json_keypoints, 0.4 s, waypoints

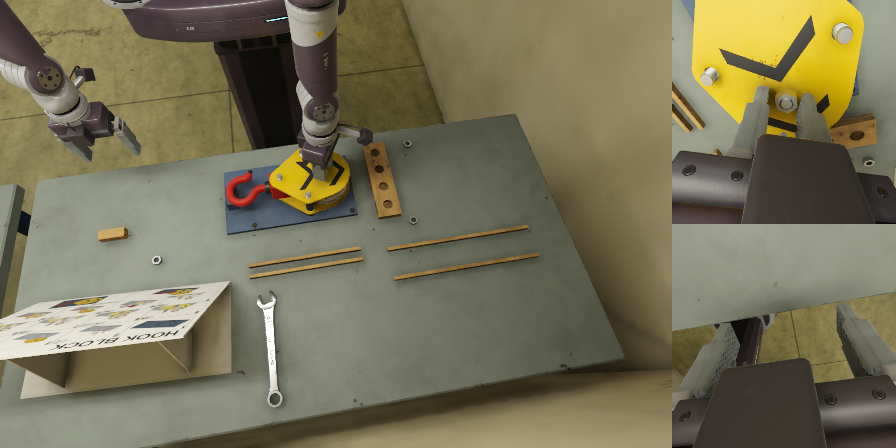R 273 -330 145, 0 0 -100, 0 -100 0, 94. L 366 121 101, 2 0 -100, -88 48 -2, 29. Base. Camera 811 81 816, -39 6 -92, 16 99 0
{"right": {"points": [273.9, -330.1, 265.1, 273.6, -272.7, 145.3, 273.2, -386.6, 144.9]}, "left": {"points": [363.9, 121.1, 220.9, 344.6, 132.8, 100.5, 387.5, 109.4, 101.3]}, "base": [0.0, 0.0, 0.000]}

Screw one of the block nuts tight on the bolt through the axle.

{"right": {"points": [274.4, -330.1, 264.9, 274.0, -272.7, 145.1, 273.6, -386.6, 144.8]}, "left": {"points": [364.2, 121.4, 220.5, 343.4, 111.0, 100.3, 387.7, 131.6, 100.8]}, "base": [0.0, -0.1, 0.000]}
